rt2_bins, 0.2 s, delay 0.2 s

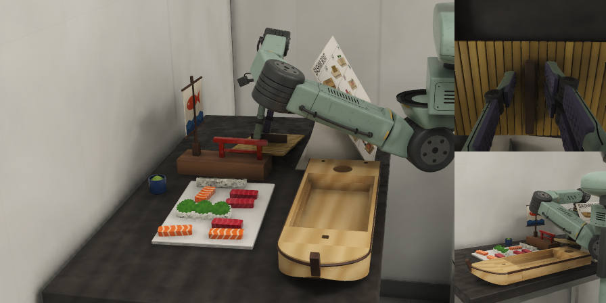R 651 -231 56, 18 13 -97, -6 -99 -14, 36. Base. Camera 290 1527 652, 24 -91 -34, -97 -23 -5

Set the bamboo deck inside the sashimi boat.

0 128 128 127 128 127 128 255 128 128 128
